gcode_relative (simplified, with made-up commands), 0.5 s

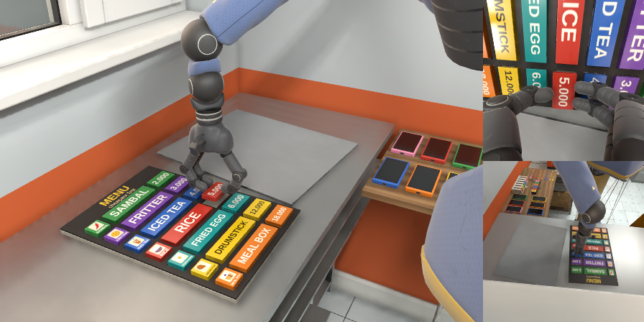R 267 -760 42, -3 8 -100, 70 -71 -8, 32, tips 0 -28 159, 15 27 160, -15 27 160. Base. Camera 494 177 661, -26 -83 -49, -95 30 0

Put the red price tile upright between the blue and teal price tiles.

G91 G1 X-0.1 Y-1.5 Z-12.5 A-0.2 B-0.3 C-0.5 S17.2
